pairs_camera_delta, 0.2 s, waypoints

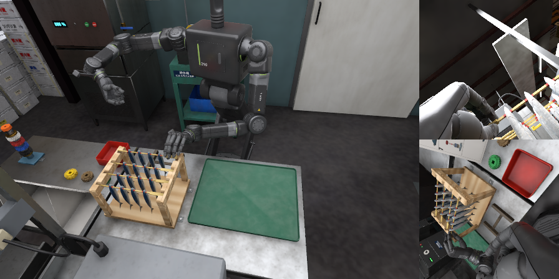R -393 -191 1077, 88 23 -41, -7 93 37, 16, tips 15 25 124, 16 69 126, 6 43 74, -10 40 66, -22 40 59. L -164 61 947, -29 80 -53, 19 59 78, 0, tips 16 -39 124, 22 -52 126, 5 -51 125, -13 -50 121, -27 -49 109. Base. Camera 876, -7 -73 -68

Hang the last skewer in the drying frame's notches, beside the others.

R: position x=+0 y=+0 z=+0 grip=-1 thumb thumb_x=+0 thumb_y=+0 thumb_z=+0 index index_x=+0 index_y=+0 index_z=+0 middle middle_x=+0 middle_y=+0 middle_z=+0 ring ring_x=+0 ring_y=+0 ring_z=+0 little little_x=+0 little_y=+0 little_z=-1 | L: position x=+1 y=+5 z=+6 rotation rx=-0.5 ry=+0.2 rz=-0.2 grip=+1 thumb thumb_x=+0 thumb_y=-23 thumb_z=-10 index index_x=-1 index_y=+10 index_z=-4 middle middle_x=+0 middle_y=+9 middle_z=-5 ring ring_x=+1 ring_y=+4 ring_z=-2 little little_x=+0 little_y=+0 little_z=+0 | base forward=+0 left=+0 turn_left=+0.0
